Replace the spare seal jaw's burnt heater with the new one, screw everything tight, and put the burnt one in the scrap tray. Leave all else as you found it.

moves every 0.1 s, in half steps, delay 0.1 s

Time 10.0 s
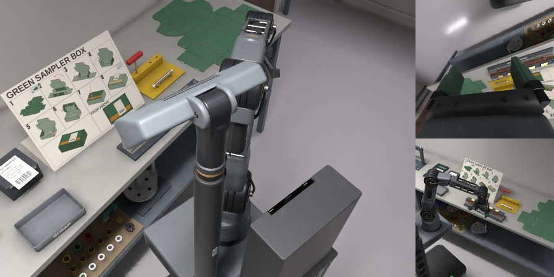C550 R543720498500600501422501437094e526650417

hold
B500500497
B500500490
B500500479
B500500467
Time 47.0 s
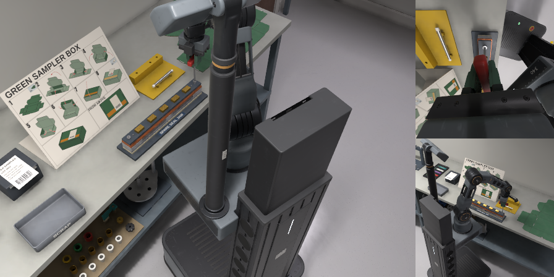C550 R498748550500600500590500456017e524651484

R500498500500530500500
R500500500500564500500
R501500502500596500500
R501500502501610497500
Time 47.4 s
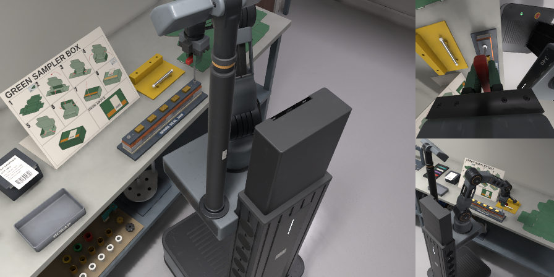C550 R498747550500600500573500431017e524651484

R500500500501612497500
R500500500500612500500
R500500500500614500500
R501500502500614500500
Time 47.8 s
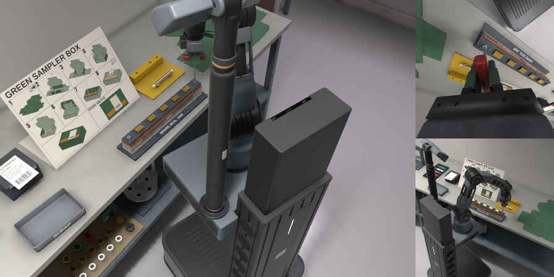C550 R498747550500600500498500400017e524651484

R500500500502614499500
R500500500502614499500
R500500500500612500500
R501500502500612500500
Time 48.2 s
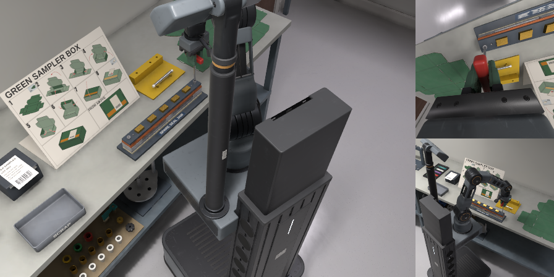C550 R498747551500600501423501436017e524651484

R501500502499614498500
R500500500500614500500
R500500500500614500500
R502500499500614500500
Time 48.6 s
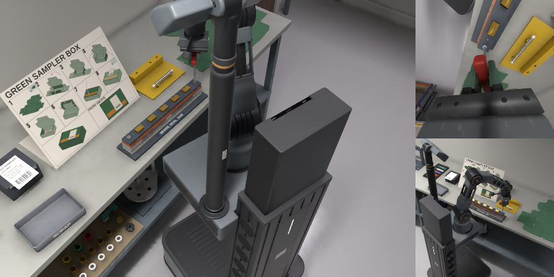C550 R498747551500600500400500505017e524651484

R502500499501614497500
R501500497501614497500
R499500498502612499500
R500500500502614499500
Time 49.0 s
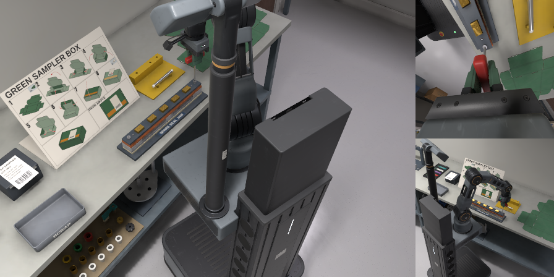C550 R498747551501600500447500585017e524651484

R500500500500614500500
R500500500500614500500
R500500500502614499500
R500500500502614499500
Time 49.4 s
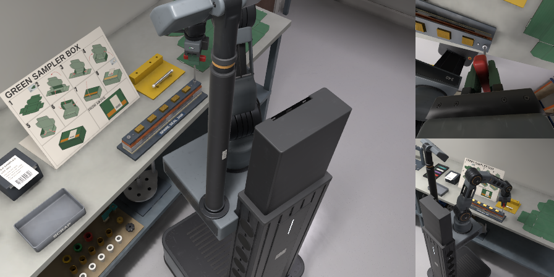C550 R498748550500600500528500596017e524651484

R499500498500608500500
R499504498500568500500
R500508500500524500500
R500508500
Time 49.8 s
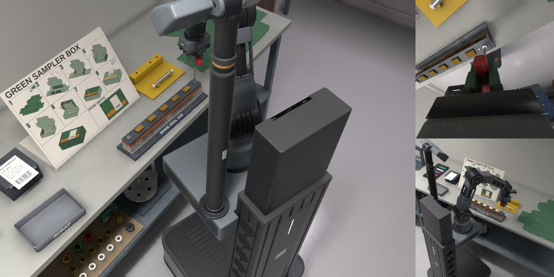C550 R498748550500600500584500555017e524651484

R500508500500494500500
R500506500500456500500
R500502500500414500500
R501502502500394500500
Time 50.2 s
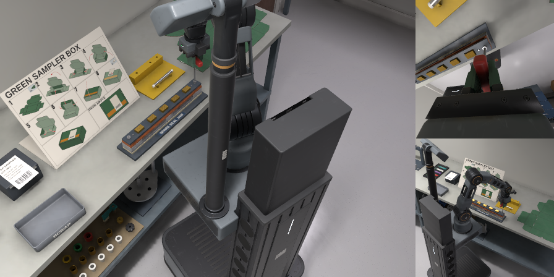C550 R498749550500600500577500564017e523652485

R501502502500388500500
R501502502498388501500
R501502502498390501500
R500502500500388500500
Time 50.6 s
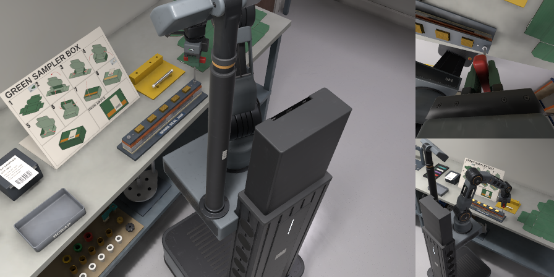C550 R498749550500600500509500600017e523652485

R500502500500388500500
R500502500500388500500
R500502500498388501500
R500502500498388501500
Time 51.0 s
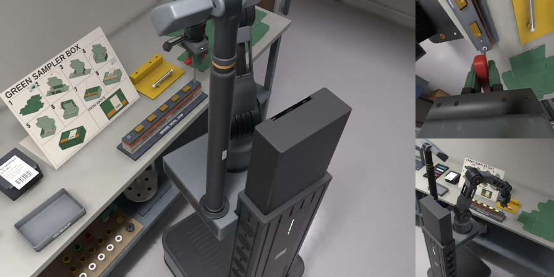C550 R498749551500600500433500575017e523652485

R498502501498390501500
R498502501498390501500
R500502500498388501500
R500502500500388500500
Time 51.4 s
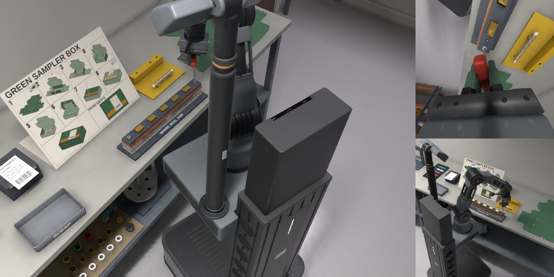C550 R498749551500600500400500502017e523652485

R499502498500390500500
R499502498500390500500
R500502500498388501500
R500502500498388501500
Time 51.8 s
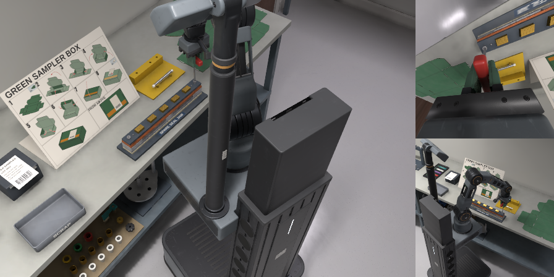C550 R498749551500600501429501429017e523652485

R500502500498388501500
R499502498500388500500
R499502498500390500500
R501502497498388501500
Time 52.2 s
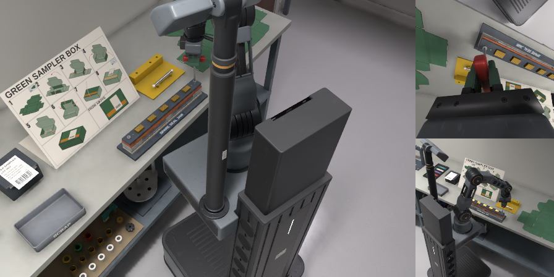C550 R498749551500600500504500400017e523652485

R502502499498390501500
R502502499498390501500
R500502500500396500500
R500502500500434500500
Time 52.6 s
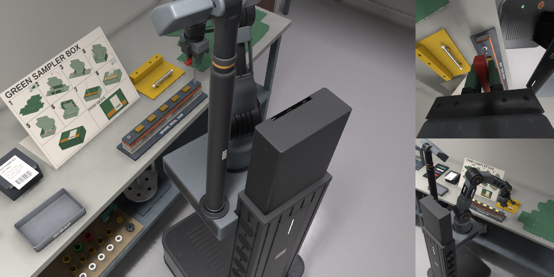C550 R498749550500600500568500427017e523652485

R500502500500476500500
hold
hold
R500496500500502500500
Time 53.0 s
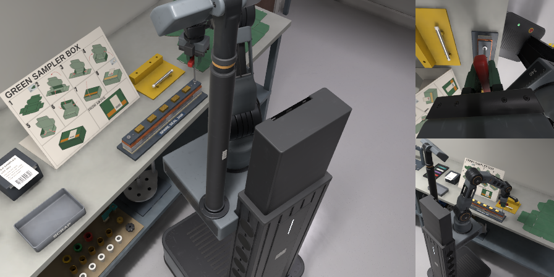C550 R498749550500600500591500459017e523652485

R500492500500508500500
R500490500500512500500
R500490500500514500500
R500494500500518500500
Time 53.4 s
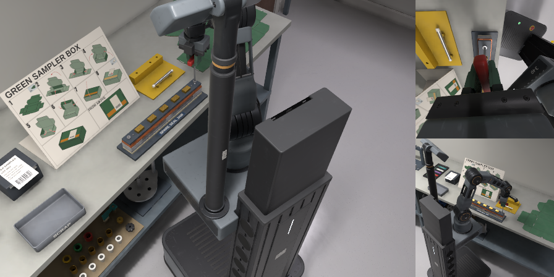C550 R498748550500600500589500454017e524651484

R500498500500530500500
R500500500500564500500
R500500500500596500500
R500500500499610498500
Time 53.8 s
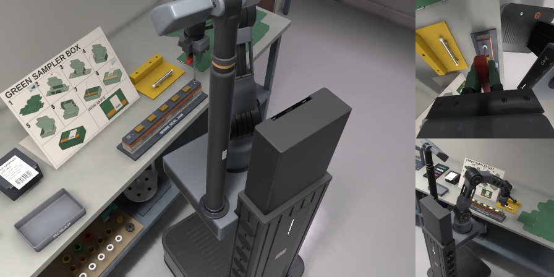C550 R498747550500600500572500431017e524651484

R500500500499612498500
R498500501502612499500
R500500500502612499500
R500500500500614500500
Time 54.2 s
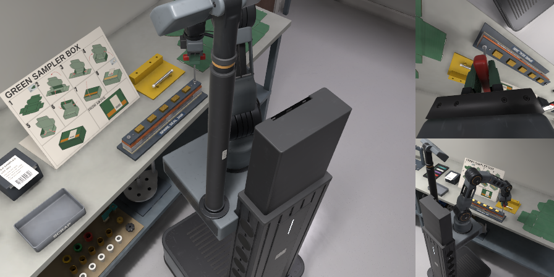C550 R498747550500600500498500400017e524651484

R501500502500614500500
R501500502499614498500
R500500500499614498500
R500500500502614499500
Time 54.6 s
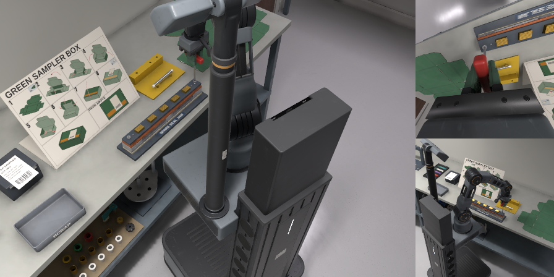C550 R498747551500600500424500436017e524651484

R500500500502614499500
R500500500500616500500
R501500502500614500500
R502500499500612500500
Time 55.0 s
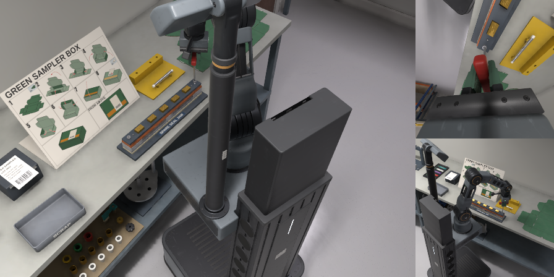C550 R498747551500600500401500516017e524651484

R502500499502614499500
R500500500501616497500
R500500500499614498500
R500500500500612500500
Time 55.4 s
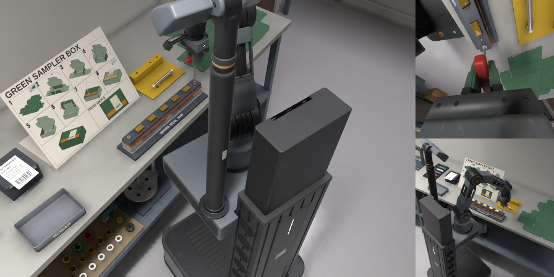C550 R498747551500600500447500585017e524651484

R502500499502614499500
R501498497502614499500
R499498498502616499500
R500500500500614500500
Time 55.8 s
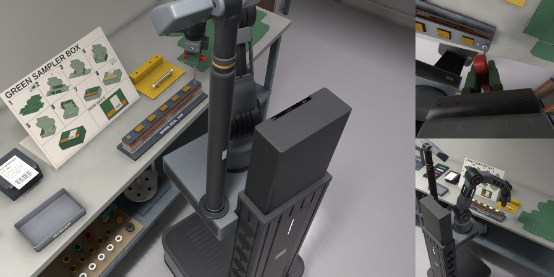C550 R498747550500600500529500596017e524651484

R500502500500606500500
R500504500500566500500
R500506500499524498500
R500510500
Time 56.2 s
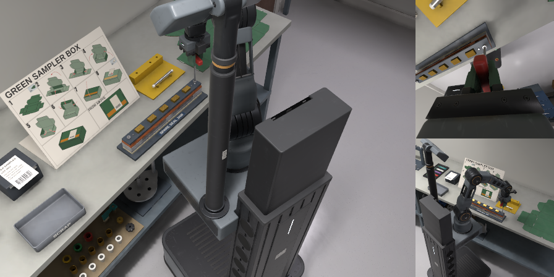C550 R498748550500600500584500555017e524651484

R498510501500494500500
R500506500500456500500
R500502500501414502500
R500502500500392500500
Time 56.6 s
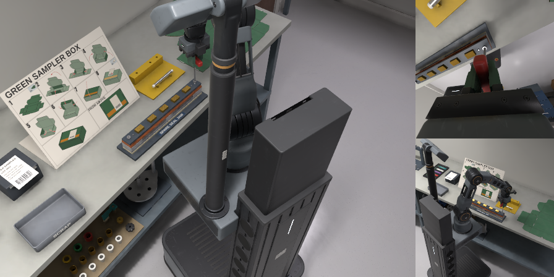C550 R498749550501600500578500563017e523652485

R500502500498388501500
R500502500498390501500
R500502500498390501500
R500502500501388502500
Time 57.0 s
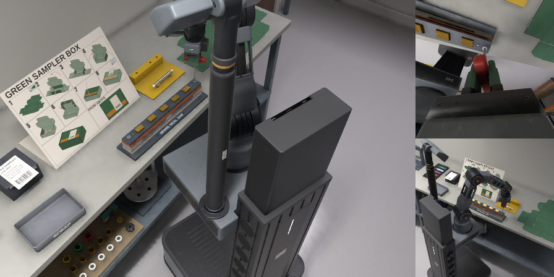C550 R498749550501600500509500600017e523652485

R500502500499388503500
R500502500498390501500
R498502501498388501500
R498502501498390501500
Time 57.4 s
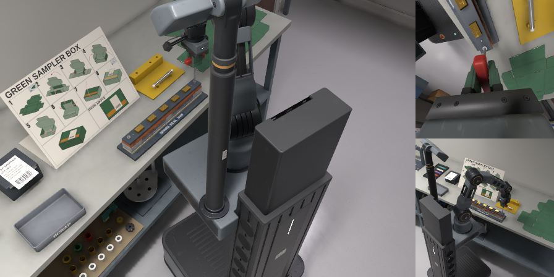C550 R498749551500600500433500574017e523652485

R500502500498390501500
R500502500500388500500
R499502498500390500500
R499502498498390501500
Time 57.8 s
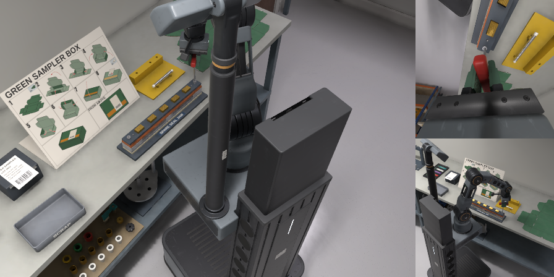C550 R498749551500600500400500502017e523652485

R500502500498390501500
R500502500498392501500
R500502500498390501500
R499502498498390501500
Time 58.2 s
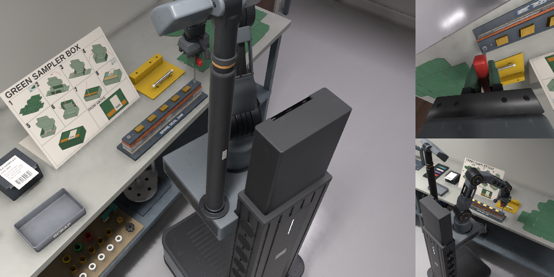C550 R498749551500600500430500429017e523652485

R499502498498388501500
R499502498500390500500
R502502499500390500500
R502502499498390501500
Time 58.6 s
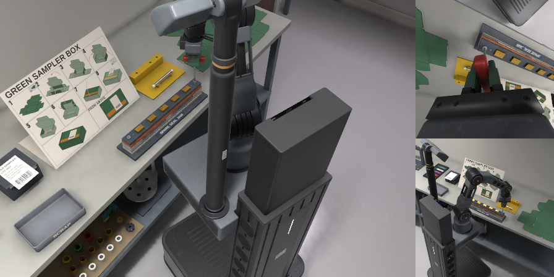C550 R498749550501600500504500400017e523652485

R502502499498390501500
R500502500498390501500
R500502500500398500500
R500502500500436500500
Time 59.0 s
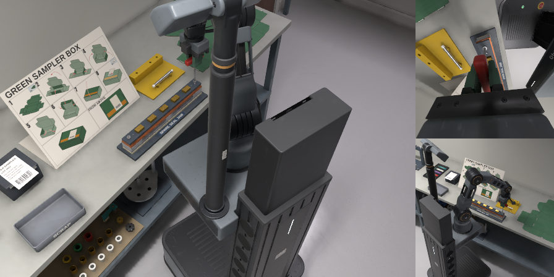C550 R498749550500600500576500435017e523652485

R502502499500476500500
hold
hold
R500492500
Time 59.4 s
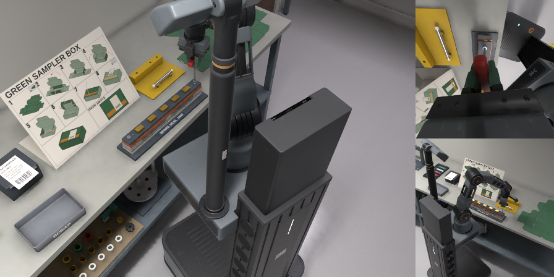C550 R498749550500600500591500459017e523652485

R499482498500502500500
R495472493500514500500
R487470484500532500500
R469474465500560500500
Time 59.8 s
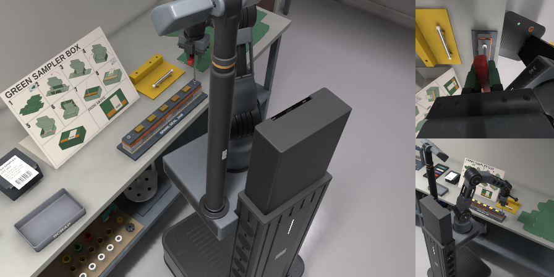C550 R498746550500600500589500455017e524651483

R454478443500584500500
R445482431499598498500
R443486426499604498500
R440488425500608500500
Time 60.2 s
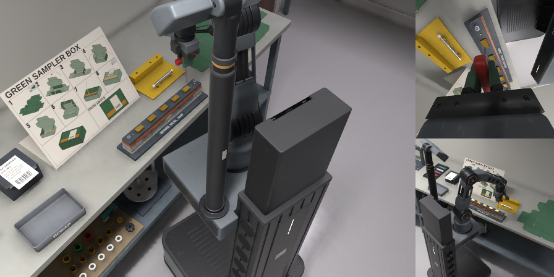C550 R489741539501600500551500414017e525649475

R440490425500610500500
R440494425500610500500
R439494425500608500500
R440496423500610500500
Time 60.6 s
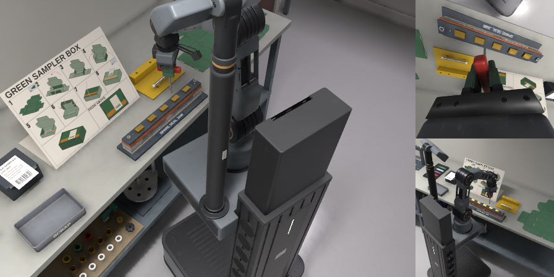C550 R476739523501600501473501404017e527648468

R440496423500610500500
R438498423501610502500
R439500425501608502500
R439502425500608500500
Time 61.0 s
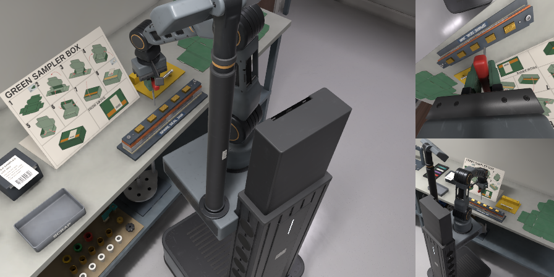C550 R462738506501600501411501454017e526648467

R439504427500608500500
R443508430501602502500
R449512436501590502500
R466516457500566500500
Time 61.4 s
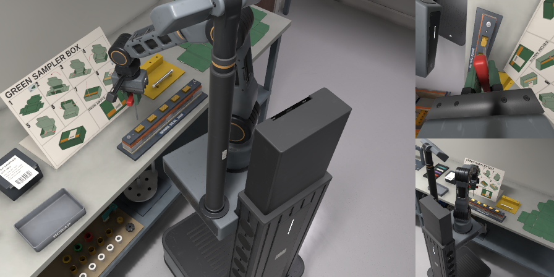C550 R450739490501600501405501531017e521649467

R480520476500544500500
R490520491499522503500
R497516497
R500508500500502500500
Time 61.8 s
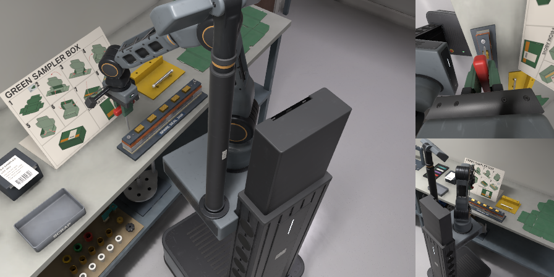C550 R444743483500600500421500562017e516650467

hold
hold
hold
hold
R499510492500502500500
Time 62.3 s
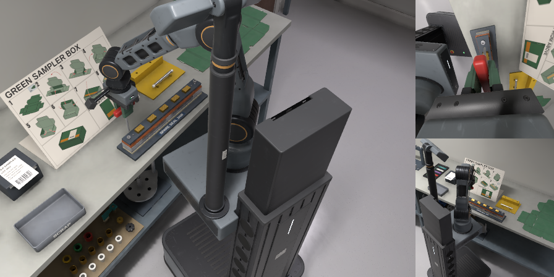C550 R444744483500600500422500562017e515650467

R499518486500504500500
R498522490
R499520498
R500516500
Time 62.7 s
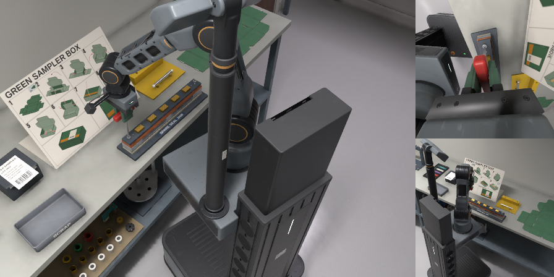C550 R444748481500600500423500564017e513650467

R502514499
R500512500
R500510500
hold
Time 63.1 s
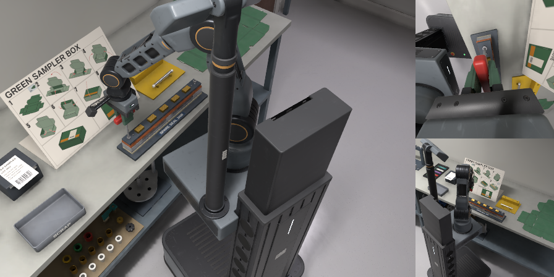C550 R444750481500600500423500564017e512651467

hold
R501504502498456501500
R501502502498410501500
R500502500500392500500
R500502500500390500500
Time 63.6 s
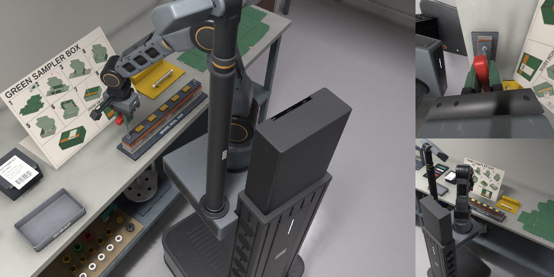C550 R444750481500600500407500537017e512651467

R500502500500392500500
R500502500498392501500
R500502500500394500500
R500502500499392498500
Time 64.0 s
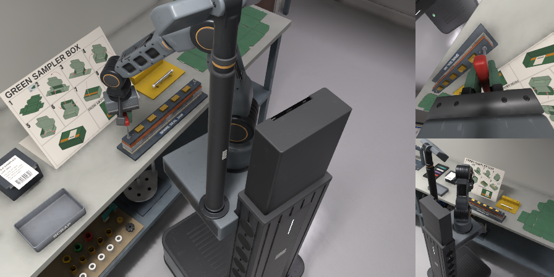C550 R444750481500600500409500459017e512651467

R500502500499392498500
R500502500498392501500
R502502499498392501500
R502502499500390500500
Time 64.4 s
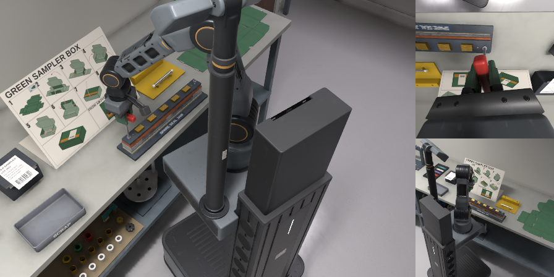C550 R444750481500600500456500410017e512651467

R502502499500392500500
R502502499499392498500
R502502499499390498500
R502502499499392498500
